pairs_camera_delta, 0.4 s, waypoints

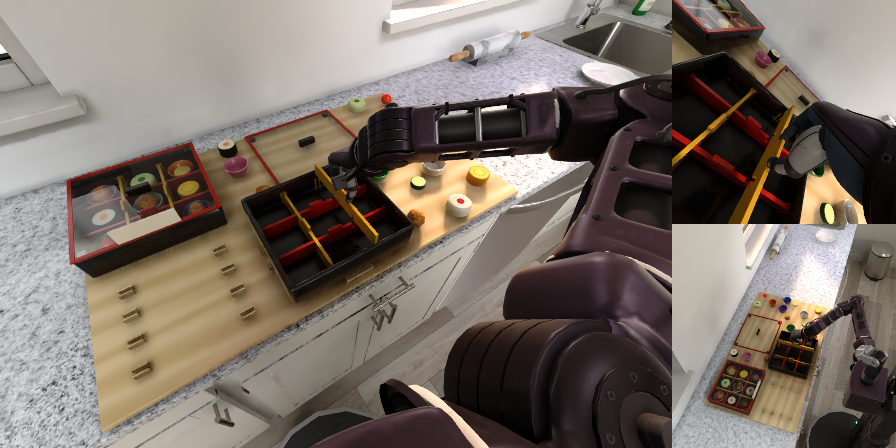R 13 -64 569, 0 61 80, -52 -68 52, 16, tips 12 18 104, 12 56 105, 6 38 53, -8 36 47, -17 34 44. Base. Camera 1419, 0 -62 -79

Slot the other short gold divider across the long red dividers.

position x=+0 y=+7 z=+9 rotation rx=-0.7 ry=+0.2 rz=-0.1 grip=-14 thumb thumb_x=+2 thumb_y=+13 thumb_z=-3 index index_x=+2 index_y=-12 index_z=-3 middle middle_x=+0 middle_y=+0 middle_z=+0 ring ring_x=+0 ring_y=+0 ring_z=+0 little little_x=+0 little_y=+1 little_z=+0 | base forward=+0 left=+0 turn_left=+0.0
